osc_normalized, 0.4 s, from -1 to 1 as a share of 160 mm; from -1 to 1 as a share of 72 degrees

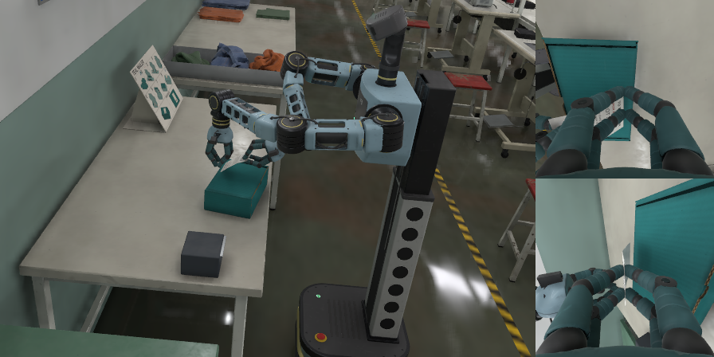R 480 -1 946, 87 -14 -47, -46 8 -88, 0, tips 19 -6 130, 19 5 130, -19 6 130, -19 -5 131. L 578 34 936, 0 0 -100, 99 -17 0, 0, tips 18 6 131, 19 -7 131, -19 -5 131, -19 8 131. Base. Camera 412 1704 1807, 0 -88 -48, -100 -4 8

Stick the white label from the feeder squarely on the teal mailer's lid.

[0.001, 0.020, -0.001, 0.000, 0.000, 0.000, 1.00, 0.000, 0.000, 0.000, 0.000, 0.000, 0.000, 0.000, 0.000, 0.000, 0.000, 0.000, 0.000, 0.001, 0.020, -0.002, 0.000, 0.000, 0.000, 1.00, 0.000, 0.000, 0.000, 0.000, 0.000, 0.000, 0.000, 0.000, 0.000, 0.000, 0.000, 0.000, -0.008, -0.063, -0.011]
